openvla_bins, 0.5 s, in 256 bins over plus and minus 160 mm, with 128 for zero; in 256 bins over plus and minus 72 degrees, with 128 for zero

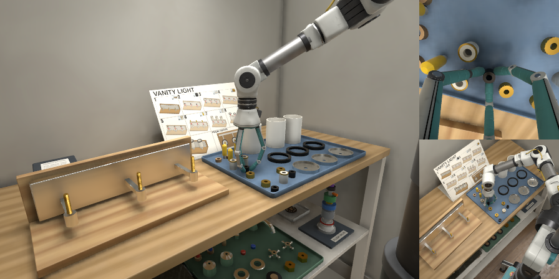R 123 94 856, 3 95 30, 41 26 -87, 18, tips 0 -15 200, 13 8 200, -14 8 200. Base. Camera 369, -3 -95 -30

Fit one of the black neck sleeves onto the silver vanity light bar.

120 100 113 128 121 126 1 128 137 124 117 122 122 139 122 122 128 128 128
